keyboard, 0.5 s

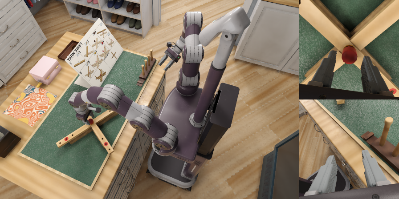R 52 1063 886, -64 58 -49, -61 1 80, 46. L -393 1095 526, -1 100 1, -29 0 -96, 46. Base. Camera 1214, -3 86 51, 100 3 0

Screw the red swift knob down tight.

L> a1 f22 q11
